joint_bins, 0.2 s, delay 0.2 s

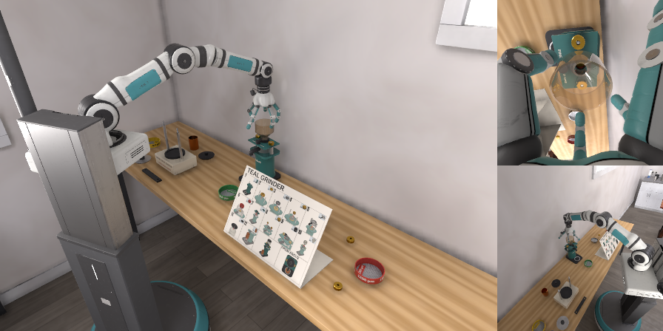R joints 33 61 50 0 68 57, 666 -391 316, 0 0 -100, 0 -100 0, 105, tips 0 -60 147, 112 -36 130, 36 49 147, -36 49 146, -111 -36 131. Torso joints 877. Base. Camera -775 -946 983, 79 35 -51, 39 -92 -4

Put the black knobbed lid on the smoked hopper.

122 120 138 128 127 121 134 128 134 128 128 128 128 125 123 128 131 123 128 128 128 128 128 128 128 128
